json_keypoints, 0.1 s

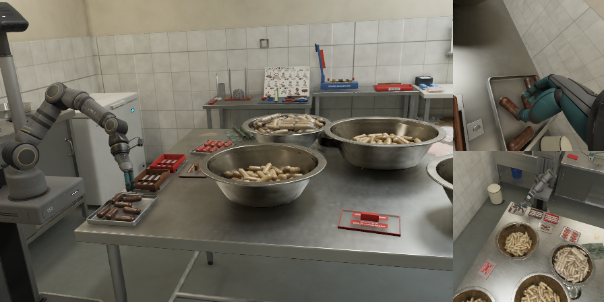R 519 -36 924, 0 0 -100, 55 -83 0, 25, tips 13 20 105, 18 58 106, 3 58 105. Base. Camera 1177 -1162 1433, -25 92 -30, 97 25 -6
{"arm": {"points": [518.3, -35.7, 1043.5, 506.1, -17.0, 923.5, 531.0, -54.7, 923.6], "thumb": [12.6, 20.2, 104.5], "index": [18.1, 58.2, 105.6], "middle": [3.3, 57.8, 105.2]}, "base": [0.0, 0.0, 0.000]}

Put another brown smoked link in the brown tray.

{"arm": {"points": [517.8, -35.8, 1018.3, 505.4, -17.3, 898.3, 530.6, -54.8, 898.4], "thumb": [12.6, 20.6, 103.8], "index": [18.1, 58.5, 105.6]}, "base": [0.0, 0.1, 0.000]}
